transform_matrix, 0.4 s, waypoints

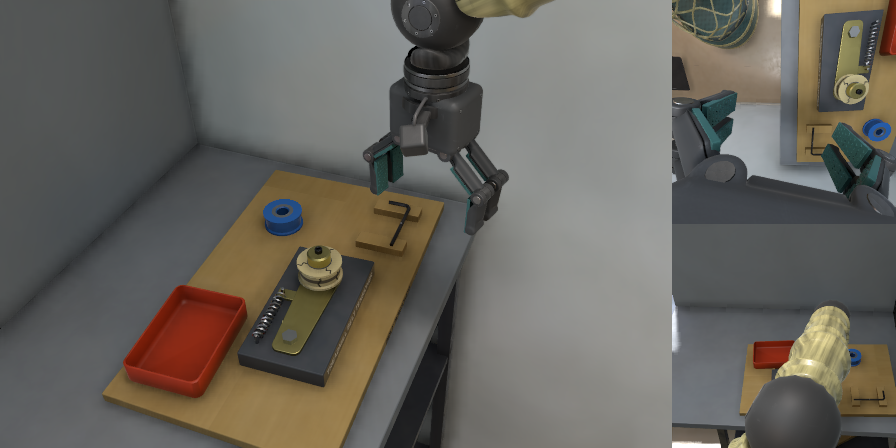R 703 93 190, -1 -1 -100, 81 59 -2, 112. Camera 142 322 660, 75 -16 -64, -24 -97 -5
matrix: -0.593 0.805 -0.013 0.703 0.805 0.592 -0.014 0.093 -0.003 -0.019 -1.000 0.190; gripper: 0.112

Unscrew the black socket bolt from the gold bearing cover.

matrix: -0.191 0.982 -0.006 0.734 0.982 0.191 -0.005 0.137 -0.003 -0.006 -1.000 0.170
